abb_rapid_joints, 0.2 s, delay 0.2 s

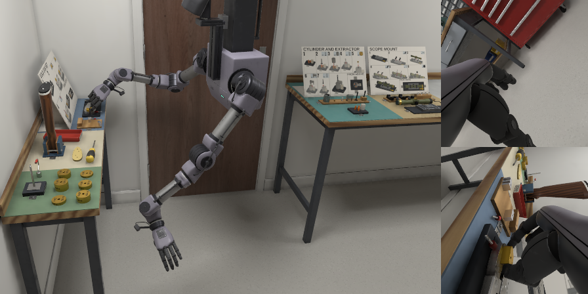R joints 15 50 94 82 -53 -85, 598 -472 821, 69 -14 -71, 33 93 14, 13, tips 14 27 124, 22 65 125, 5 45 63, -12 43 55, -28 40 51. L joints 32 3 25 127 76 -77, 449 371 451, -22 27 -94, -7 -96 -26, 96, tips 15 12 123, 26 -105 124, 5 -106 125, -16 -106 122, -40 -102 103. Torso joints 295. Base. Camera 801 1539 1655, -39 -79 -47, -91 41 6
T_ROB_R: MoveAbsJ [14.8,50.3,94.0,81.8,-53.4,-85.3], vmax, fine, tool0;
T_ROB_R: g_MoveTo 13.0;
T_ROB_R: Set_thumb [14.1,26.9,124.0];
T_ROB_R: Set_index [22.1,65.0,125.4];
T_ROB_R: Set_middle [5.0,44.7,62.8];
T_ROB_R: Set_ring [-11.8,42.9,55.3];
T_ROB_R: Set_little [-27.7,40.2,50.8];
T_ROB_L: MoveAbsJ [32.4,2.9,25.4,127.4,76.2,-76.9], vmax, fine, tool0;
T_ROB_L: g_MoveTo 96.0;
T_ROB_L: Set_thumb [15.0,12.0,123.1];
T_ROB_L: Set_index [25.9,-105.4,124.4];
T_ROB_L: Set_middle [5.0,-106.2,125.3];
T_ROB_L: Set_ring [-16.1,-106.3,121.7];
T_ROB_L: Set_little [-39.7,-102.0,103.2];
Set_torso [294.8];
Set_base [0.0,0.0,0.0];

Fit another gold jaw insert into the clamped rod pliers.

T_ROB_R: MoveAbsJ [14.2,50.3,94.2,81.9,-53.0,-85.5], vmax, fine, tool0;
T_ROB_R: g_MoveTo 0.0;
T_ROB_R: Set_thumb [16.0,37.2,121.9];
T_ROB_R: Set_index [21.1,54.0,122.3];
T_ROB_R: Set_middle [5.0,44.9,63.4];
T_ROB_R: Set_ring [-11.6,42.1,55.9];
T_ROB_R: Set_little [-27.5,40.2,50.7];
T_ROB_L: MoveAbsJ [31.9,3.0,26.3,127.6,76.5,-77.3], vmax, fine, tool0;
T_ROB_L: Set_thumb [15.0,11.9,123.1];
